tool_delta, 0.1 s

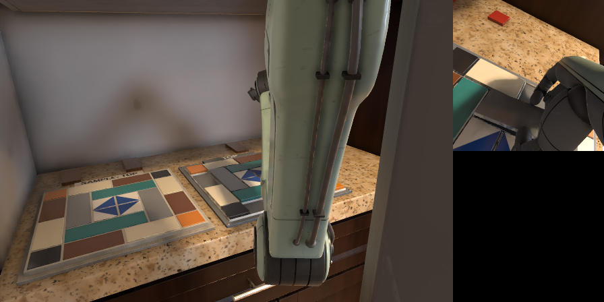R 156 307 748, -21 96 17, 90 13 41, 26, tips 22 25 130, 22 86 131, 8 54 76, -14 52 68. Base. Camera 341, -1 32 95, 100 3 0

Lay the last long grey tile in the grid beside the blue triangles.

R499500501498507499485t500511496i502487495m500500500r500500501
